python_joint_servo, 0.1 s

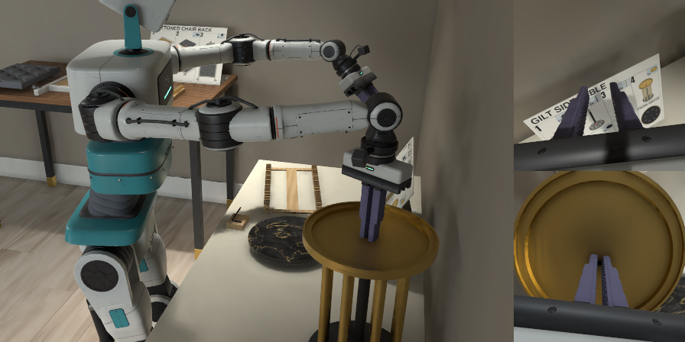R joints 98 32 -94 33 -87 97 -46, 616 -405 339, -1 0 -100, -73 68 0, 9. L joints 91 31 -84 59 93 -49 -9, 757 158 386, 62 -41 -67, -56 -83 -1, 36. Torso joints 400. Base. Camera 406 -1388 930, -2 91 -42, 100 2 0
right.servo_j([1.717, 0.564, -1.635, 0.583, -1.517, 1.690, -0.804])
right.gripper.move(0.009)
left.servo_j([1.581, 0.548, -1.461, 1.036, 1.622, -0.847, -0.150])
left.gripper.move(0.036)
torso.move(0.400)
base.move(0.000, 0.000, 0.000)

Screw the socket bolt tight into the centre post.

right.servo_j([1.716, 0.572, -1.630, 0.595, -1.514, 1.683, -0.337])
right.gripper.move(0.000)
left.servo_j([1.581, 0.547, -1.460, 1.035, 1.622, -0.847, -0.151])
